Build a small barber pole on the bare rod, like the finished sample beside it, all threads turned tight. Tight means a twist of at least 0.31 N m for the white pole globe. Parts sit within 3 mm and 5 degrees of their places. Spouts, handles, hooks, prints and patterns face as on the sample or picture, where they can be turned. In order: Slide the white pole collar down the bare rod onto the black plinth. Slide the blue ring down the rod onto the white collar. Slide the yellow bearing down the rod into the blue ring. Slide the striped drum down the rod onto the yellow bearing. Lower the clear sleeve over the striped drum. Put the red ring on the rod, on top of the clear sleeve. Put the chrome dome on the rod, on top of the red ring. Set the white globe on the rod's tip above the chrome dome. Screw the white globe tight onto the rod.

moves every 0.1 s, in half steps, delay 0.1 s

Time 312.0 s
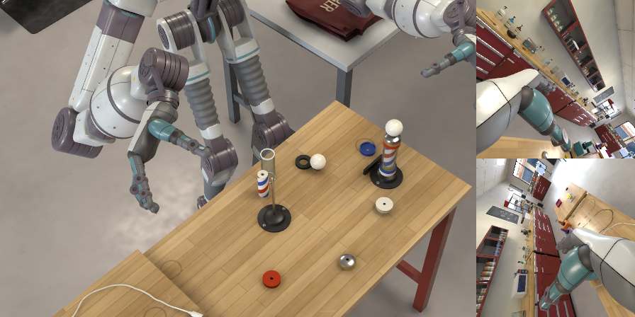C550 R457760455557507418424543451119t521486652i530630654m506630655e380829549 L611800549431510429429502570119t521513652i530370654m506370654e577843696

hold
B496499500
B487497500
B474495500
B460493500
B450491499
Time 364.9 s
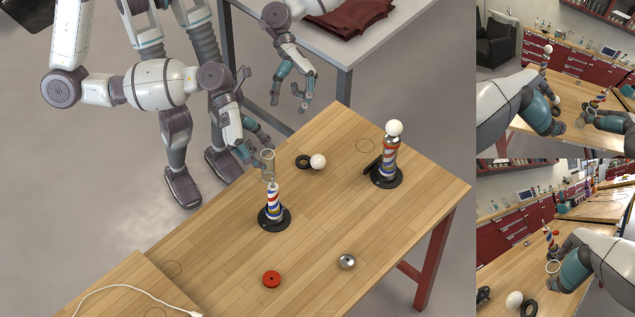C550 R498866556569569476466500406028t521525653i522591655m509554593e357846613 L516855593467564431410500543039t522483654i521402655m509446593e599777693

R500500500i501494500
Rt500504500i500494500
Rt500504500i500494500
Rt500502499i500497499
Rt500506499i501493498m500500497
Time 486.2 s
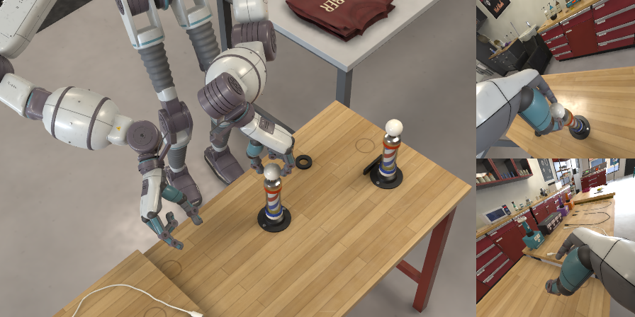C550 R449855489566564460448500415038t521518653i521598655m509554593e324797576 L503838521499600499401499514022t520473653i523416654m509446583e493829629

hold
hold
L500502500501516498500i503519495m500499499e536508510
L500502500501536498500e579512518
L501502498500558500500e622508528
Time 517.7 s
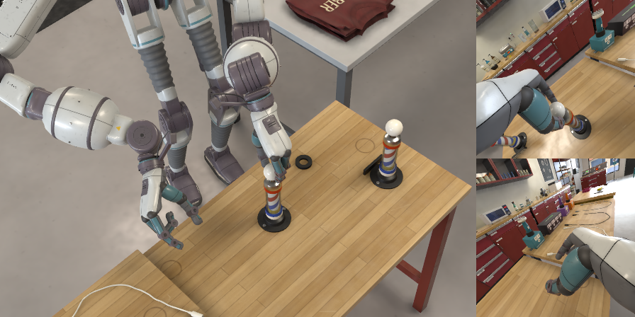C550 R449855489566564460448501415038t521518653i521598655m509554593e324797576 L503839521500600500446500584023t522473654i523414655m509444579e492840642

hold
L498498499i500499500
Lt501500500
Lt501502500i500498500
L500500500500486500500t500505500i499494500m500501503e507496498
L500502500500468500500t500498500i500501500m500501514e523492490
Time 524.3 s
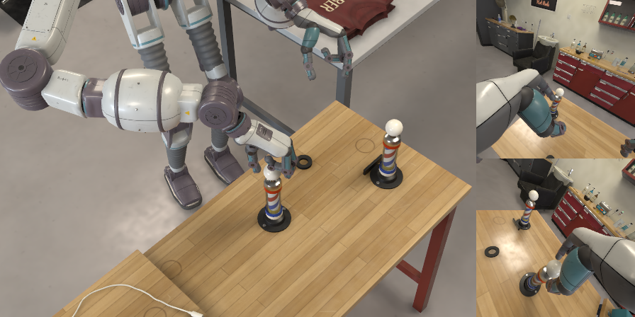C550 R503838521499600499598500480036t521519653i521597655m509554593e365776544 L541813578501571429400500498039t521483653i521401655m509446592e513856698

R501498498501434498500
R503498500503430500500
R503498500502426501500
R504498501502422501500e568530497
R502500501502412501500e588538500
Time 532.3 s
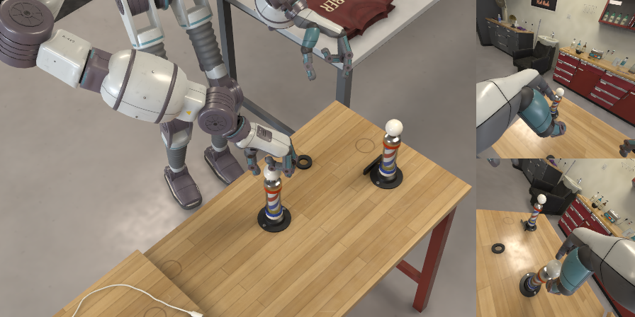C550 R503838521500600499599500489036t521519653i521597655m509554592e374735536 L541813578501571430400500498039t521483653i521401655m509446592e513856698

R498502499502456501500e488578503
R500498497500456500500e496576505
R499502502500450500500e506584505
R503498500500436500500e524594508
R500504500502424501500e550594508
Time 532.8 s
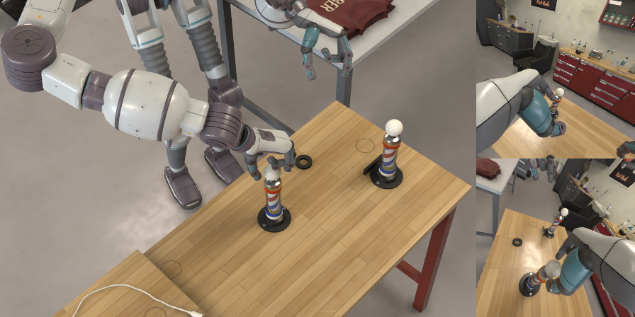C550 R503838521501600499596500527036t521519653i521597655m509554592e373753537 L541813578501571429400500499039t521483653i521401655m509446592e514856698

R501504498500412503500
R500504500499402502500i500499500
R503502502499398502500t500504500i500496500e615504495
R503502502499396504500i500495500
R502500501498396503500t500504500i500495500e622484502
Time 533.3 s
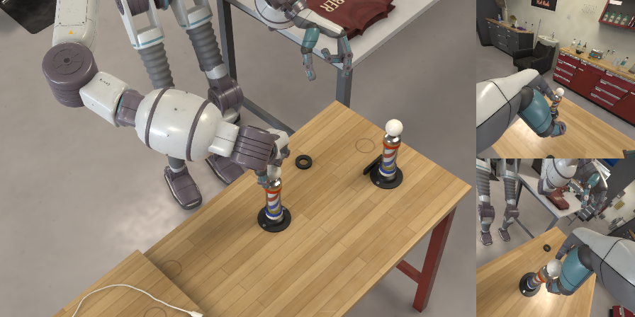C550 R503839521502600500536499593034t521521653i521595655m509554592e393768538 L541813578501571430400500498039t521483653i521401655m509446592e513856698

R502500501498398503500t500504500i500495500
R501498498496414505500i500495500
R500500500496436505500t501503500i501495500e565482504
R501498498496462505500t501503500i501495500
Rt500503500i500499500
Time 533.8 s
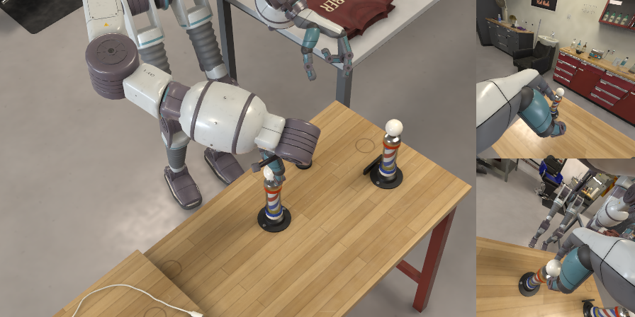C550 R503838521502600502464499593026t521525653i522589655m509554592e417764539 L541813578501571430400500498039t521483653i521401655m509446592e513856698

R500500497t500504500
Ri500494499
Rt501510498i502486497m500500497
Rt502516496i503479495m500499496
R498500499500508500500t502516496
R498500499500528500500t502517496i503480495m500500496
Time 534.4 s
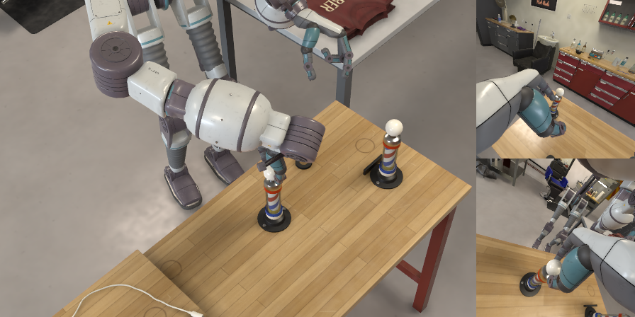C550 R503838521500600501458500591022t521529653i522587655m509554590e419763540 L541813578501571430400500498039t521483653i521401655m509446592e513856698

R500500497500552500500m500500496
R498500496500578500500m500500496e429510491
R497500498500596500500m500500496
R498498496501604498500e386510494
R498498496500606497500m500500496
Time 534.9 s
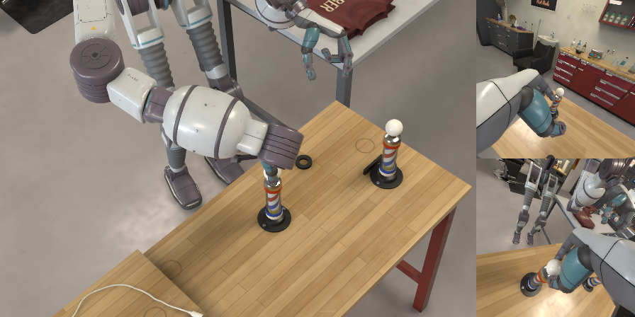C550 R503839521499600500512500599021t520529653i522586654m509554584e406766538 L541813578501571430400500499039t521483653i521401655m509446592e514856698

R497498498500606497500e378500505
R497498498500602497500
R497498498501592496500m500501498e404466504
R498498499499586494500e428426495
R498498499500572497500e454410495
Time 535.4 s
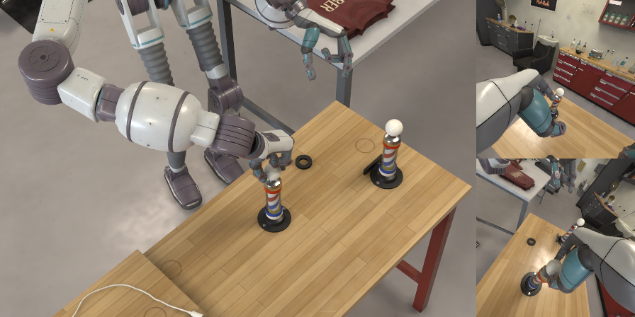C550 R503839521499600500587501550021t521529653i522586654m509554580e378764538 L541813578501571429400500499039t521483653i521401655m509446592e513856698

R498498499500558497500
R498498499500550497500e481450498
R500498500500548497500
R499498502498548499500e496454499
R499498502500548500500
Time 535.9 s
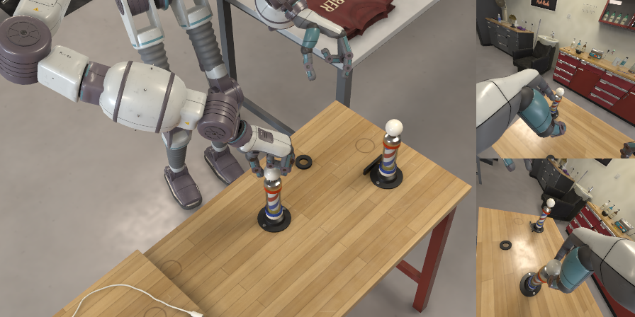C550 R503839521500600500600500496022t522528653i523586654m509555579e371747537 L541814578501571430400500499039t521483653i521401655m509446592e513856698

R499498502500548500500
R499498502500548500500
R499498502498552499500e500520500
R499498502500562500500
R502498501500572500500
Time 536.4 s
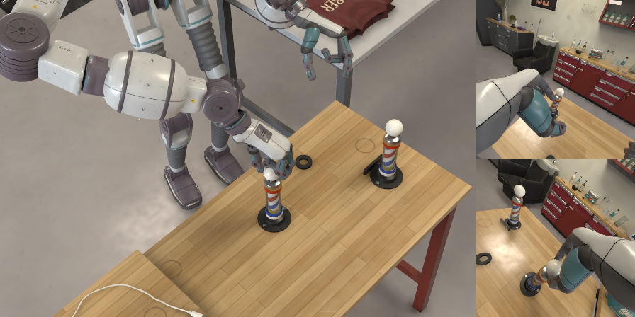C550 R503839521500600500588500452022t521528653i522586654m509555579e370746537 L541813578501571430400500499039t521483653i521401655m509446592e513856698

R502498501500582500500e541534496
R502500501499592502500e563526493
R502500501499600502500
R502500501498604503500e598530494
R502500501499604504500
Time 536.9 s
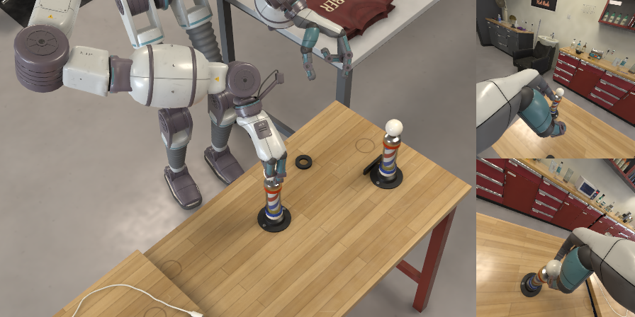C550 R502839521501600501528501404022t521528653i523585654m509555579e382754536 L540813578501571430400500498039t521483653i521401655m509446592e513856698

R502500501499604504500e606534503
R503500502500604503500e604532509
R503500502502604504500t504519496i502483496m500501500e605500507
R503500502502592504500e596464506
R503500502501572506500e578454504
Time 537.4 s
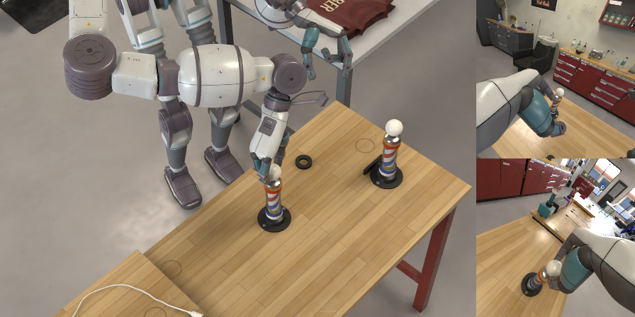C550 R502839521502600500437501423022t519527653i523585654m509555579e407761537 L540813578501571430400500498039t521483653i521401655m509446592e513856698

R504500501500546503500e550468503
R503500500502520501500t506519497
hold
hold
R503500500502500501500
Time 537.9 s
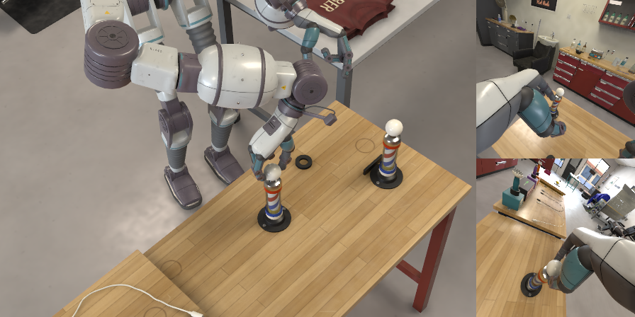C550 R502839521500600499413500451022t520528653i522585655m509556579e417754538 L540813578501571430400500498039t521483653i521401655m509446592e514856698

Rt503509498i501491498
R503498500t500499500i500499500e507484500
Ri500501500e510480500
Rt500499500
hold
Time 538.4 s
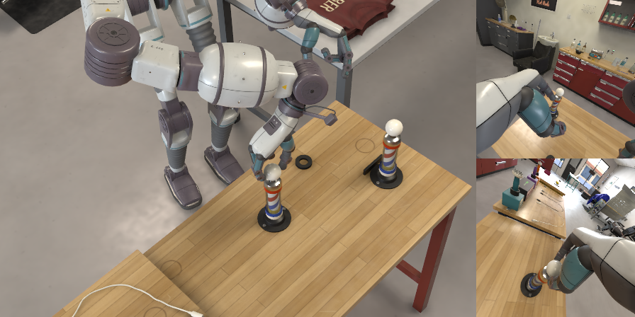C550 R502838521500600499413500451025t519526653i522587655m509556579e418752538 L541813578501571429400500499039t521483653i521401655m509446592e514856698

Rt500499500i500500499
R500500500502488501500t500496500i499504500m500500501e498484499
R500502500500468500500t501493500i499509500m500499506e488470496
R500500500500442500500t502494500i499510500m500498509
R499502502500418500500i500505500m500498509e446462489
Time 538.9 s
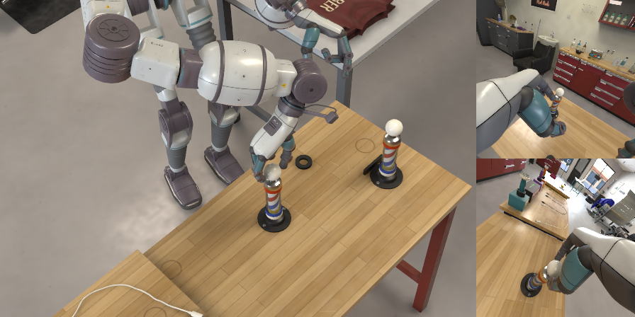C550 R503838520500600500419500442031t519523653i522592655m509555581e418748537 L541813578501571429400500499039t521483653i521401655m509446592e513856698

R497500500500402500500m499500507
R497498500501396498500m499501505
R499498502501396498500
R500498500500398497500m500500502e398478498
R498500499500398497500
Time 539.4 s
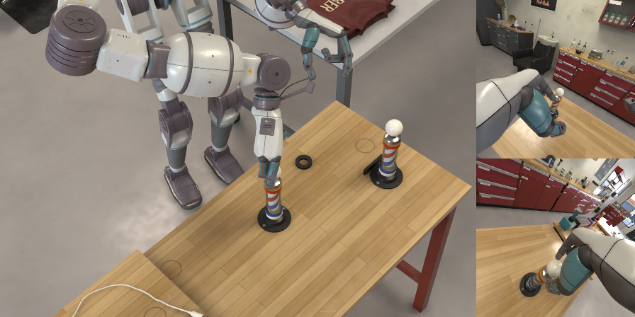C550 R503839521498600500493500400037t521519653i522597655m508554592e399740535 L541813578501571429400500499039t521483653i521401655m509446592e514856698

R498498499501396496500e405476506
R497500500502400497500
R500496500502410497500e444470508
R501498498502420497500e472460507
R501498498502440497500
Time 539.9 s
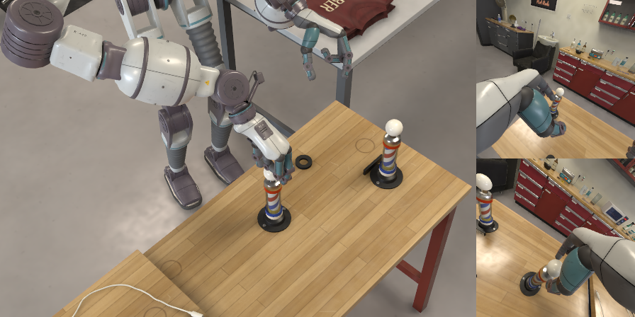C550 R502839521498600499575501434036t521519653i522597655m508554593e379733536 L540813578501571429400500499039t521483653i521401655m509446592e514856698

R501498498502460497500
R501500498501468498500e516464502
R501500498501470498500
R501498498501472498500
R500502500500472500500
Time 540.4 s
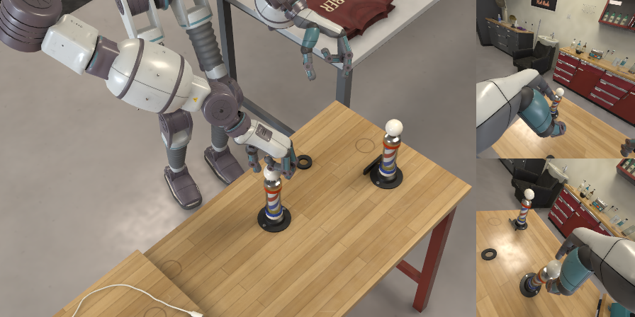C550 R503838521500600499596500470036t521519653i522597655m508554593e381723537 L541813578501571429400500498039t521483653i521401655m509446592e513856698

R501500498500470500500e506500499
R501500498500468500500e476552495
R498502499502466501500e456588494
R497500498500464500500e460598497
R497498498500462500500
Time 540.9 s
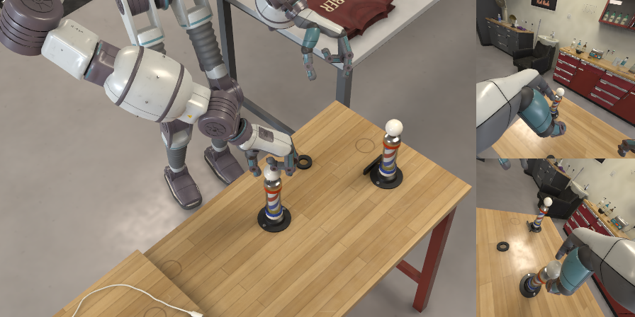C550 R503839521500600499600500499036t521519653i522597655m508554593e379729536 L541813578501571430400500499039t521483653i521401655m509446592e514856698

R497502500500462500500
R502498501501456498500
R502502501500442500500
R501504498500428500500e545550497
R501502498500416500500
